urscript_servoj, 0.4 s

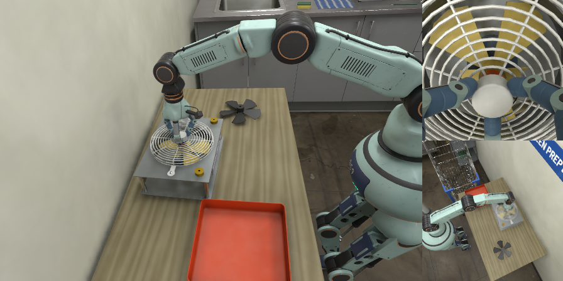R joints 6 57 49 1 68 -39, 666 -70 947, 0 0 -100, 84 55 0, 33, tips 0 -25 146, 21 12 146, -21 12 146. Torso joints 303. Base. Camera 449 660 1563, 11 -75 -65, -99 -9 -7
servoj([0.1043, 0.9890, 0.8605, 0.0134, 1.1900, -0.6853])
rq_move(196)
set_thumb([0.000, -0.025, 0.146])
set_index([0.021, 0.012, 0.146])
set_middle([-0.021, 0.012, 0.146])
set_torso([0.303])
set_base([0.000, 0.000, 0.0000])

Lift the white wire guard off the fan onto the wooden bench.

servoj([0.1060, 0.9137, 0.9263, 0.0135, 1.1993, -0.6782])
rq_move(222)
set_thumb([0.000, -0.009, 0.140])
set_index([0.001, 0.001, 0.136])
set_middle([-0.001, 0.001, 0.136])
